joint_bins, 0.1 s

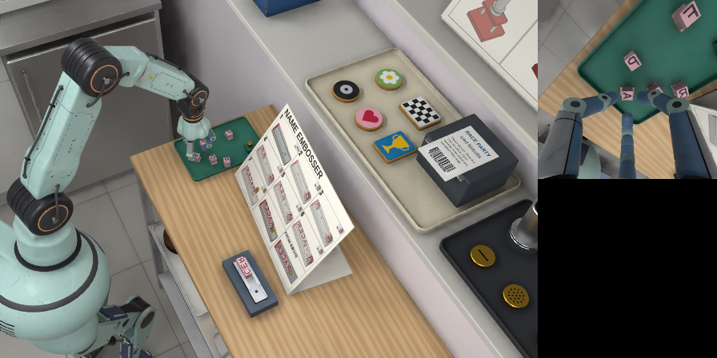R joints 14 21 109 3 41 82, 430 -113 54, 0 0 -100, -15 -99 0, 32, tips 0 -24 146, 21 12 146, -21 12 147. Torso joints 254. Base. Camera -484 -876 1544, 51 29 -81, 54 -84 5

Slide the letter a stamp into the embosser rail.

128 130 129 128 125 128 59 128 128 128 128 128 128 128 128 128 128 128 128 128
